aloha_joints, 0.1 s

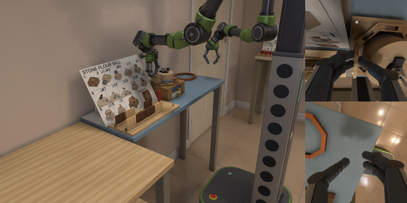R joints 29 -8 102 32 -70 124, 435 -357 962, 0 0 -100, -93 -38 0, 26, tips 0 -22 146, 12 20 147, -12 21 147. L joints 0 20 68 43 -92 90, 574 139 968, -6 -5 -100, -2 -100 5, 3, tips 0 11 145, 12 -10 146, -12 -9 146. Torso joints 834. Base. Camera -306 1272 1387, 57 -73 -38, -79 -61 -3
[0.001, 0.357, 1.179, 0.751, -1.605, 1.572, 0.03, 0.000, 0.011, 0.145, 0.012, -0.010, 0.146, -0.012, -0.009, 0.146, 0.513, -0.138, 1.781, 0.566, -1.217, 2.156, 0.20, 0.000, -0.022, 0.146, 0.012, 0.020, 0.147, -0.012, 0.021, 0.147, 0.834, 0.000, 0.000, 0.000]

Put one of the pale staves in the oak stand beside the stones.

[0.002, 0.357, 1.178, 0.751, -1.604, 1.570, 0.00, 0.000, 0.005, 0.142, 0.012, -0.003, 0.144, -0.012, -0.003, 0.143, 0.513, -0.138, 1.781, 0.566, -1.217, 2.156, 0.20, 0.000, -0.023, 0.145, 0.012, 0.021, 0.147, -0.012, 0.022, 0.147, 0.834, 0.000, 0.000, 0.000]
